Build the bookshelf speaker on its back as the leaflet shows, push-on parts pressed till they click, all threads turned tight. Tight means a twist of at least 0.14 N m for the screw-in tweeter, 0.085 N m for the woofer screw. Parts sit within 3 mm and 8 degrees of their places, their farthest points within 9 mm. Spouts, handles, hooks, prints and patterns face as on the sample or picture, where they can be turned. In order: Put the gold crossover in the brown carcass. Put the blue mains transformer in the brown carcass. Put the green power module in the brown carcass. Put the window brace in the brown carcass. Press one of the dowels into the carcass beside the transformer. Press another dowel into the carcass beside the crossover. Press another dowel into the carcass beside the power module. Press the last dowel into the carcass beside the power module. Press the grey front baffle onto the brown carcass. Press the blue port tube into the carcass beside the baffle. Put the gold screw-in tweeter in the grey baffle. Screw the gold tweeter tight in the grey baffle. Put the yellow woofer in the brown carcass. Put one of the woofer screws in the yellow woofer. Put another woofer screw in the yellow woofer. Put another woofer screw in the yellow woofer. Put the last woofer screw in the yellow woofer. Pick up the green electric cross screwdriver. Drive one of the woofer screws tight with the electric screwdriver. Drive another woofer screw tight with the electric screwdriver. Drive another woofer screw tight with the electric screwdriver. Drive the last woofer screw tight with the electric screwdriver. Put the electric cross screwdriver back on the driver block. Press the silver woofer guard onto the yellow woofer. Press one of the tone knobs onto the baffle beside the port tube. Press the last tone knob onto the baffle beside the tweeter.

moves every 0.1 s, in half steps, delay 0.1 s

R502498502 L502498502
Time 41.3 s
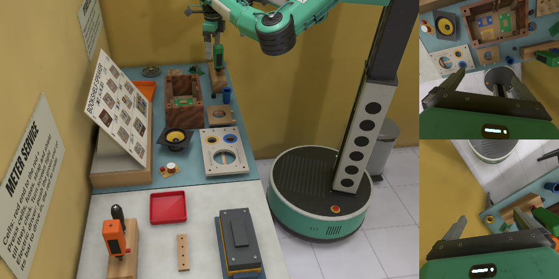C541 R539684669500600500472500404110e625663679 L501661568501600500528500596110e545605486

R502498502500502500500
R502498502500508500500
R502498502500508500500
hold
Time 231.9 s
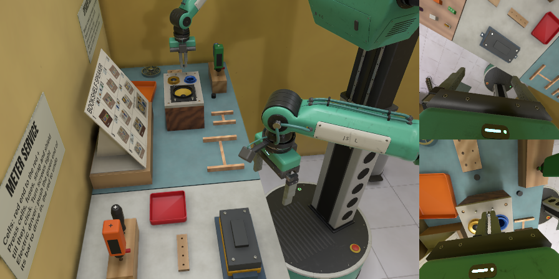C541 R467696604499600501599501512008e527588652 L536661394501600500453500588110e625605366

R535482398e485536481
R529506420
R518528445
R512540471
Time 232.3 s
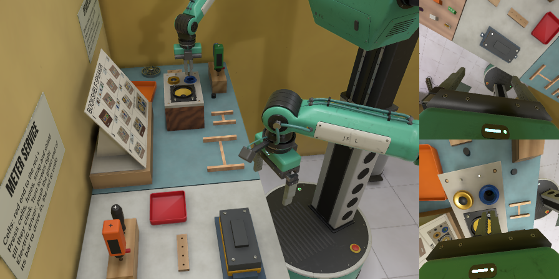C541 R474695584499600501599501512008e525595649 L536661394501600500453500588110e625605366

R506538490
R504522499
hold
hold
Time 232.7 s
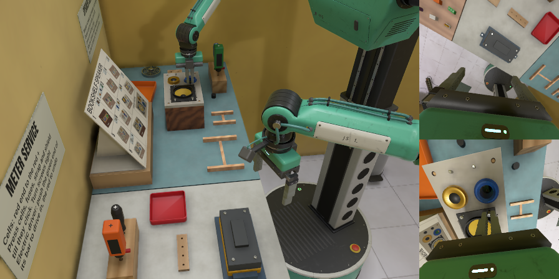C541 R474702581499600500599501512008e525602646 L536661394501600500453500588110e625605366

hold
R502498500
R502500500
R504506499
R504508499
R504508499
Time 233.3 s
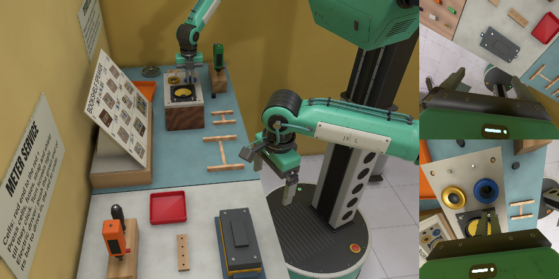C541 R475703581500600500599500512008e525603646 L536661394501600500453500588110e625605366

R502506500
R502506502
R502504502
hold
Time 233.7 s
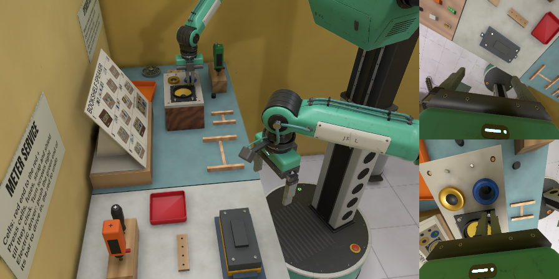C541 R475705581499600500599501512008e525604645 L536661394501600500453500588110e625605366

hold
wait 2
R502498500500500500510
R502498502500500500509
hold
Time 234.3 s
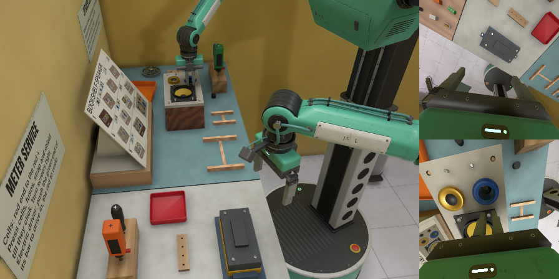C541 R475705581500600500599500512018e525604645 L536661394501600500453500588110e625605366

R502498500
R502488500498496500500
R504472501500492500500
R511458514500480502540
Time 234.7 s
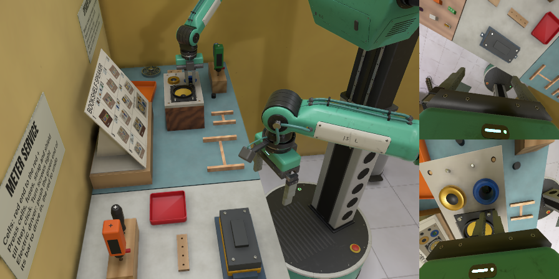C541 R475704581500600500599500513017e525603646 L536661394501600500453500588110e625605366

R524450534500460500540
R537448555500444500535
R549450575500432500500
R558452585500426500500
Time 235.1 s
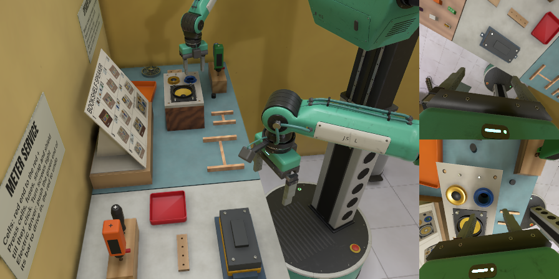C541 R480693590499600500589501546062e526589652 L536661394501600500453500588110e625605366

R559454589500424500500
R559454589500424500500
R558454587500424500500
R556454586500426500500
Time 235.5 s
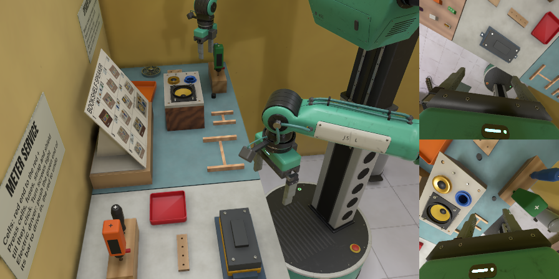C541 R493683610499600500549501587062e530560656 L536661394501600500453500588110e625605366

R553456582500428500500
R547468572500438500500e510428481
R536490553502452500500e506466490
R523510532502468500500
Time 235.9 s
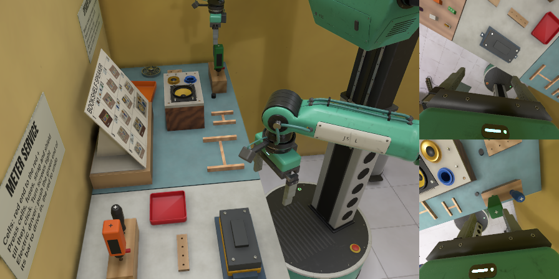C541 R503675627499600500501500600062e533537652 L536661394501600500453500588110e625605366

R512524516500482498500
R505522505500490498500
R504510499
hold
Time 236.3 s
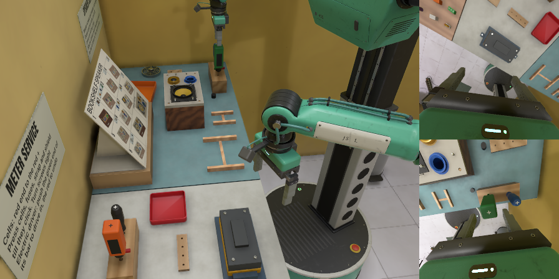C541 R505680630500600500487500599062e532538652 L536661394501600500453500588110e625605366

hold
hold
R504512499500502502500
R504530499
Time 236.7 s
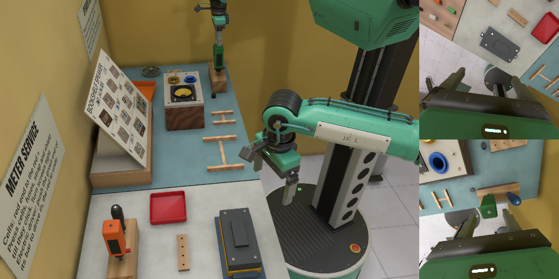C541 R505680630499600500487500599062e532539652 L536661394501600500453500588110e625605366

R504550499
R504564501
R502566502
R502560500
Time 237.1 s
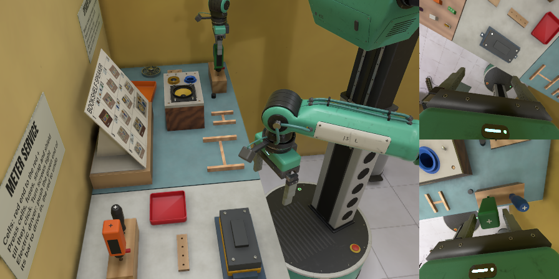C541 R505690630499600500488500599062e531549655 L536661394501600500453500588110e625605366

R504546499
R504530499500500502460
R504512499500500502460
R502502500500500500460
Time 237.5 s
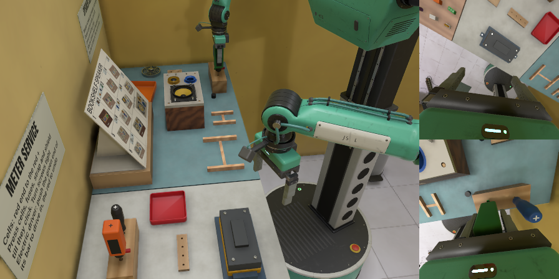C541 R505702630498600500488500599042e530560656 L536661394501600500453500588110e625605366

R502498500500500500490
R504496499500500500490
R504480499500500500490
R502456500
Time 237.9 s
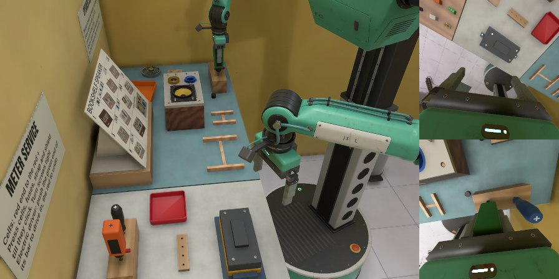C541 R505701630499600500488500599042e530561656 L536661394501600500453500588110e625605366

R502422500
R503398497
R498398490e515406484
R489408476
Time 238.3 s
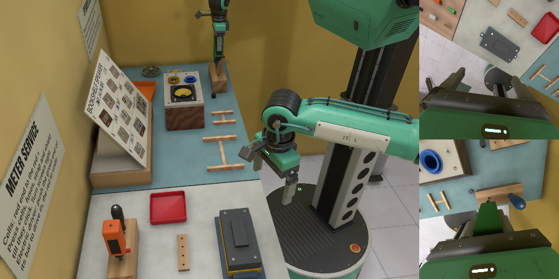C541 R505684630499600500488500599042e531545654 L536661394501600500453500588110e625605366

R473424453
R458440429
R446454414
R440464407
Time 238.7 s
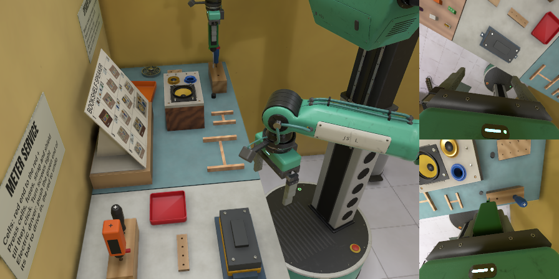C541 R498669618499600500488499599042e534534652 L536661394501600500453500588110e625605366

R439468403
R439468403
R442468404
R445472410
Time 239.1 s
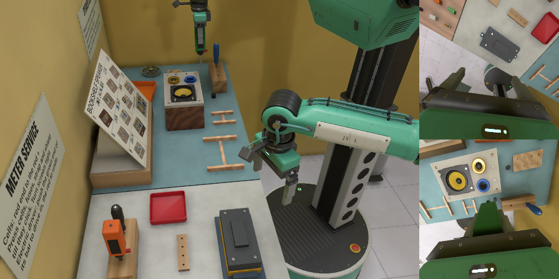C541 R484662596499600500488500599042e531548654 L536661394501600500453500588110e625605366

R455486428
R470504447500500500500
R485518470
R497526488
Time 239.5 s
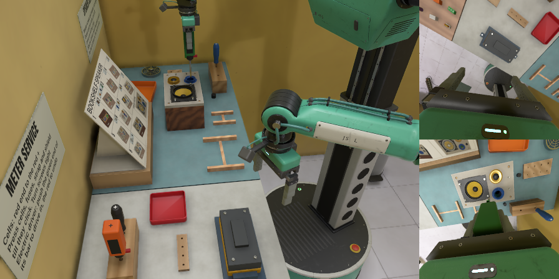C541 R475661582499600500488500599042e528576655 L536661394501600500453500588110e625605366

R502516498
hold
hold
hold
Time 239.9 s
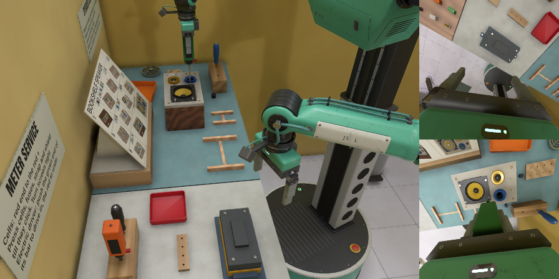C541 R475665581499600500489500599042e527582654 L536661394501600500453500588110e625605366

R504502499
R506508499498500500500
R506510501
R504506501
R502504500
